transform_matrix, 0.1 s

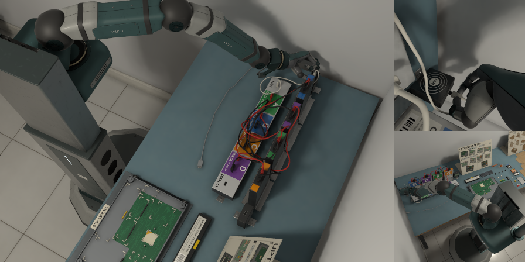R 458 -688 87, -13 -87 -48, 99 -14 -1, 1, tips 19 35 107, 19 57 108, 7 45 65. Base. Camera -464 -792 1431, 37 26 -89, 45 -89 -7
matrix: 0.058 0.989 -0.133 0.458 0.474 -0.144 -0.869 -0.688 -0.879 -0.013 -0.477 0.087; gripper: 0.001; thumb: 0.019 0.035 0.107; index: 0.019 0.057 0.108; middle: 0.007 0.045 0.065
base: 0.000 0.000 0.000

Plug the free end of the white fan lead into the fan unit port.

matrix: 0.058 0.990 -0.132 0.458 0.474 -0.144 -0.869 -0.688 -0.879 -0.013 -0.477 0.090; gripper: 0.000; thumb: 0.019 0.038 0.106; index: 0.019 0.053 0.106
